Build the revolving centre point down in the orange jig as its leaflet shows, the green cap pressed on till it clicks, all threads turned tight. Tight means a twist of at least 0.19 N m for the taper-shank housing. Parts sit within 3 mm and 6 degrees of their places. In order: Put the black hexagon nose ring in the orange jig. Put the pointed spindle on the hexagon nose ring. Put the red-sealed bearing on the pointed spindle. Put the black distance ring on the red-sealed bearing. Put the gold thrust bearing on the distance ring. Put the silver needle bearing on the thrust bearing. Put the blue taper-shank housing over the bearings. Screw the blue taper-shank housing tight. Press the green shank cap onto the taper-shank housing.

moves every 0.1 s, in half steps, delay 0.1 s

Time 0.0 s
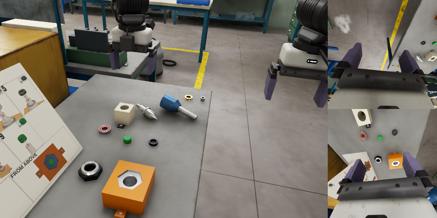C533 R483571407500600500597500477094e466503483 L574566362500600500403500523094e655526376

hold
R500504500 L500504500
R500516500e500516500 L500516500e500516500
R500532500e500532500 L500532500e500532500
R500544500e500544500 L500546502e500544500
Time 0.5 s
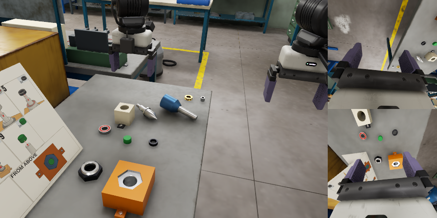C533 R483573406500600500597500477094e466504483 L574568362500600500403500523094e655526376

R500552500e502548500 L500552500e500546502
R500552500e502550500 L500552500e500546502
R502546500e500546500 L500546500e500544502
R500542500e500542500 L500544500e500544500
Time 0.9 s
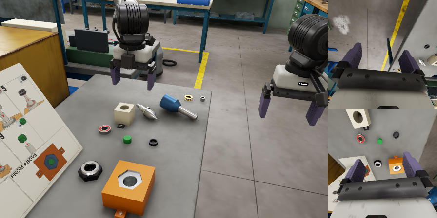C533 R483584407500600500597500477094e466514483 L574579362500600500403500523094e654536377

R498540500e500542500 L500540500e500544500
R500544500e500544500 L500542500e500544500
R500542500e500542500 L500542500e500544500
R500542500e500542500 L500542500e500542500
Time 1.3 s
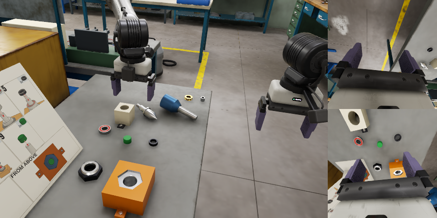C533 R483593407500600500597500477094e466523483 L574588362500600500403500523094e655545377

R500532500e498536500 L500534500e500538498
R500520500e496526499 L500520500e501528496
hold
hold
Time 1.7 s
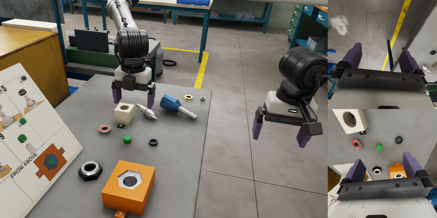C533 R483599407500600500597500477094e466531483 L574593362500600500403500523094e655553376

hold
hold
hold
R497502496500500500485
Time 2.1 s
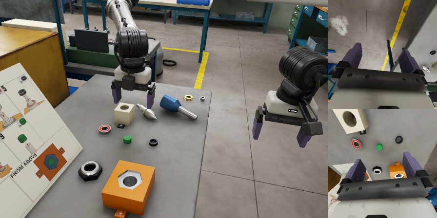C533 R483599406500600500597500477094e466531483 L574593362500600500403500523094e655553376

R492504487
R480508469
R466514449
R455520430
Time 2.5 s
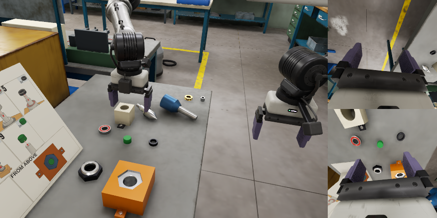C533 R481600404500600500597500477094e466533481 L574593362500600500403500523094e655553376

R446526418500502500500
R443532414
R443538414
R446546418498502502500
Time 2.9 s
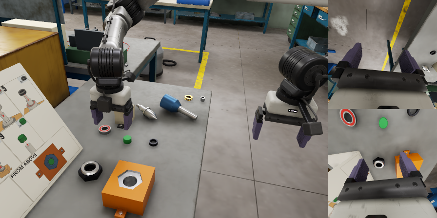C533 R470605388501600501597499476079e471542467 L574593362500600500403500523094e655553376

R450552423
R458556436
R467556447
R476548467500502502500
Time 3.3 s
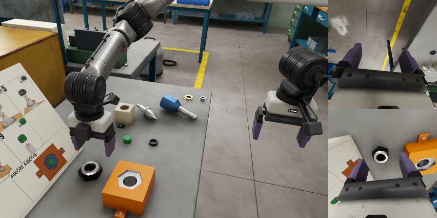C533 R460615372501600500597499475079e479547448 L574593362500600500403500523094e655553376

R486538480
R491524491
R497512496
R498504500
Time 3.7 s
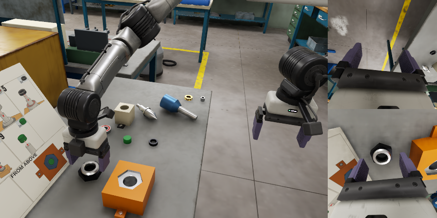C533 R456624366500600500597500474079e485548437 L574593362500600500403500523094e655553376

hold
hold
hold
R500506500
R500516502500498500500
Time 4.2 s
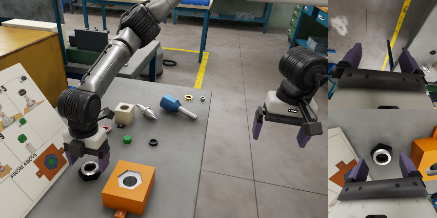C533 R456624366500600500597500474079e485549437 L574593362500600500403500523094e655553376

R500526500
R500532500500500500460
R500526500500500500460
R500516500500500500460
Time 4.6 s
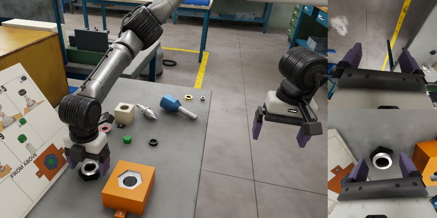C533 R456629367500600500597500475079e487549434 L574593362500600500403500523094e655553376

hold
R500500500500500502460
R500498500500500502460
R500500502500500500460
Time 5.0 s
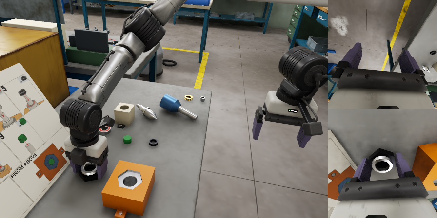C533 R456630366500600500597500475058e489550433 L574593362500600500403500523094e655553376

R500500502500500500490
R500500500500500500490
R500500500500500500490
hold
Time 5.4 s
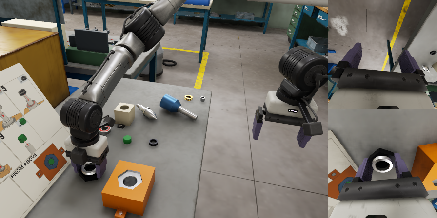C533 R456630367500600500597500475056e488550434 L574593362500600500403500523094e655553376

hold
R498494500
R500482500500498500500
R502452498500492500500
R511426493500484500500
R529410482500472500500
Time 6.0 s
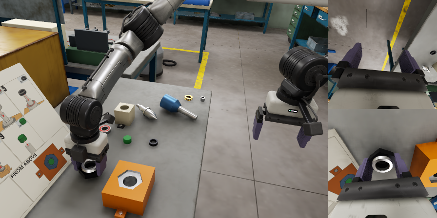C533 R457626367500600500597500477056e486549436 L574593362500600500403500523094e655553376

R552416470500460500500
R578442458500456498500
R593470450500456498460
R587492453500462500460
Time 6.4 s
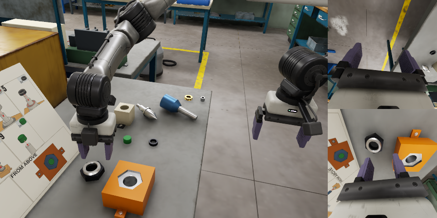C533 R466610361499600499600501502046e482546440 L574593362500600500403500523094e655553376

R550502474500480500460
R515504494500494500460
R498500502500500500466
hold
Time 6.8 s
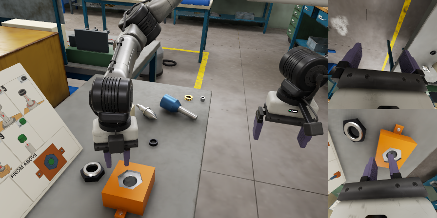C533 R478609355499600499598501519030e485548435 L575593362500600500403500523094e655553376

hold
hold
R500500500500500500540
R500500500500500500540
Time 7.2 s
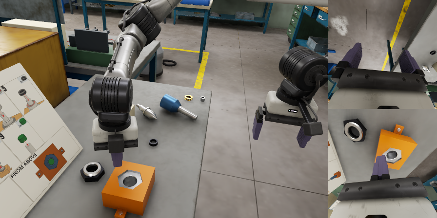C533 R478609355499600499598501519000e485548435 L574593362500600500403500523094e655553376

R500500500500500500540
R500500500500500500540
R500500500500500500540
R500500500500500500540
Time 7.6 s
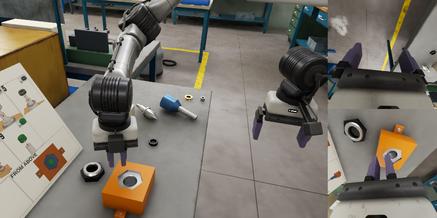C533 R478609355499600499598501519021e485548435 L574593362500600500403500523094e655553376

R500500500500500500540
R500500500500500500540
hold
hold
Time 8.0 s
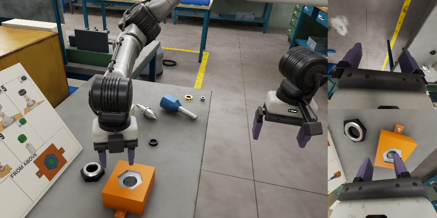C533 R478609355499600499598501519057e485548435 L574593362500600500403500523094e655553376

hold
hold
hold
hold
R496500503
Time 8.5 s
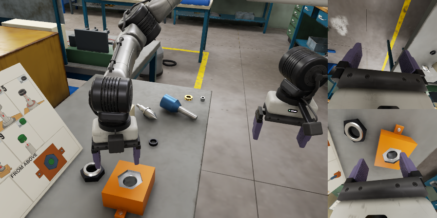C533 R478609355499600499598501519079e485548435 L574593362500600500403500523094e655553376

R487502506500498500500
R468504516500486500500
R448506528500474500500
R431512537500464500500
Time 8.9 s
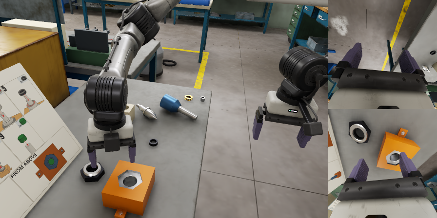C533 R473610357500600499597501526079e484547436 L574593362500600500403500523094e655553376

R426522539502458500500
R439538532502460500500
R459550521500466498500
R480550512500474500500
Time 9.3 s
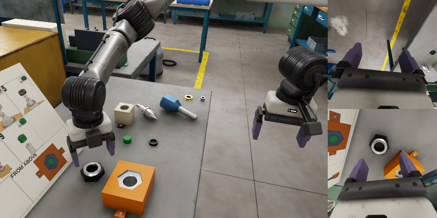C533 R460616364500600500586500551079e481545440 L574593362500600500403500523094e655553376

R491540505500482500500
R498526500
R498512500
R500504500
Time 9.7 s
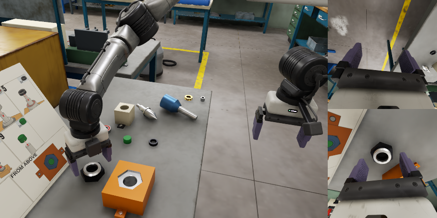C533 R458623365501600500580499560079e484546437 L574593362500600500403500523094e655553376

hold
hold
hold
R500508500
R500516502
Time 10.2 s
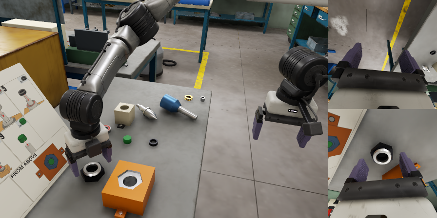C533 R458624365500600500580500560079e484547436 L574593362500600500403500523094e655553376

R502526500500502502500
R500532500500502502460
R500526500500502500460
R500514500500500500460
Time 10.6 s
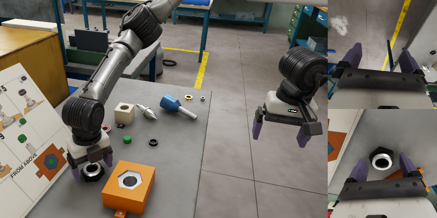C533 R458629366500600500580500560079e486548434 L574593362500600500403500523094e655553376

R498504502500500500460
R500502500500500500460
R500500500500500500460
R500500500500500500490
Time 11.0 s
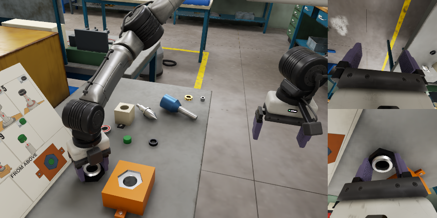C533 R458630366500600500581500559056e488548433 L574593362500600500403500523094e655553376

R500500500500500500490
R500500500500500500490
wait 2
R500494500
R502484500
R502456498500504500500
R507430495500512500500
R524412483500520500500
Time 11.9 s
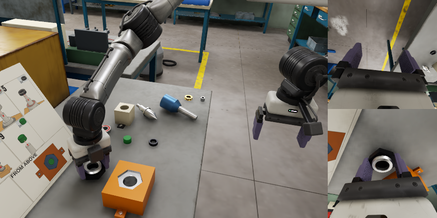C533 R458628366500600500581500559056e485548436 L574593362500600500403500523094e655553376

R550412470500526500500
R576434457500528500500
R589462451500528498500
R589490451500526498500
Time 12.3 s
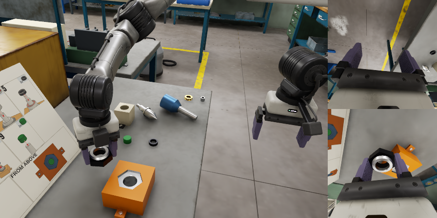C533 R465612362499600500589501546056e482545439 L574593362500600500403500523094e655553376

R576508455500522500500
R554516469500514500500
R533514482500508500500
R513510492
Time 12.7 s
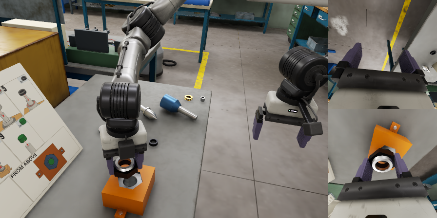C533 R483611352500600500595500530056e489549432 L574593362500600500403500523094e654553376

R504504497
R502500498
hold
hold
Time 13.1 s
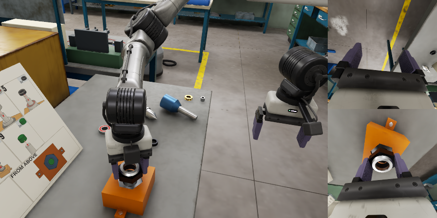C533 R486613351500600500596500528056e491550430 L574593362500600500403500523094e655553376

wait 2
R498500500
R498504500
R500512500
R500518500
R500520500
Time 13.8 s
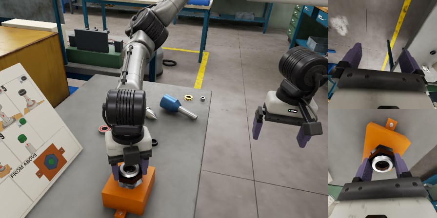C533 R486614351500600500596500528056e491550430 L574593362500600500403500523094e655553376

R500518500
R500516500
R500512498
R500508500
